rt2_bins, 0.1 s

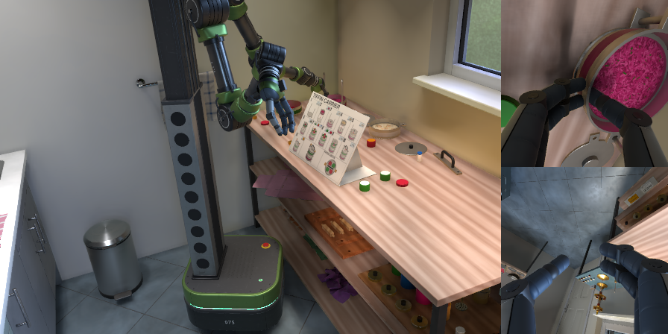R 351 -621 1234, 28 -42 -87, 36 88 -31, 36, tips 0 -27 145, 12 26 147, -12 26 147. L 468 691 830, 24 20 -95, 71 63 31, 0, tips 0 8 145, 12 -6 146, -12 -6 146. Base. Camera 461 -1870 1762, -15 88 -45, 99 12 -9

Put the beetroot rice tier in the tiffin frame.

0 128 128 128 128 128 128 182 128 128 128 128 128 128 128 128 128 128 128 129 128 128 128 255 128 130 128 128 126 128 128 126 128 128 128 128
